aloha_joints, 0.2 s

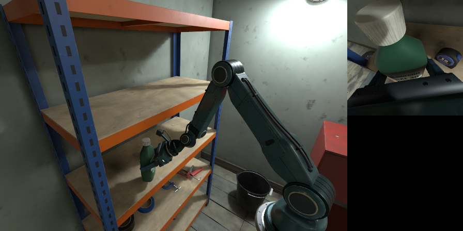R joints 12 42 121 -39 -24 -47, 536 55 112, 70 44 -56, 54 -84 1, 85. Camera 78 428 602, 57 -71 -42, -78 -63 0
[0.207, 0.739, 2.111, -0.681, -0.418, -0.824, 0.77]

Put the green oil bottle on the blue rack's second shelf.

[0.221, 0.695, 2.181, -0.699, -0.441, -0.849, 0.68]
